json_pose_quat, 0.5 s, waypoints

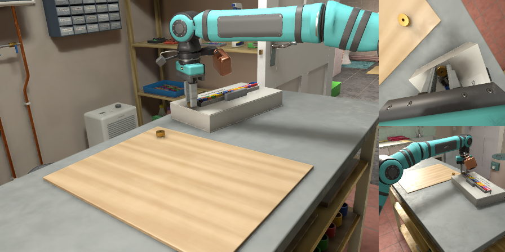R 934 221 76, 0 0 -100, 91 -41 0, 25. Base. Camera 236 954 377, 65 -67 -35, -73 -68 -6
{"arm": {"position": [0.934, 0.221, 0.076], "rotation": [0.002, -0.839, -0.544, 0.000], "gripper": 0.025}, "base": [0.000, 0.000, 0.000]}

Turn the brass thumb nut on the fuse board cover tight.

{"arm": {"rotation": [0.000, -0.846, -0.533, 0.002], "gripper": 0.039}}
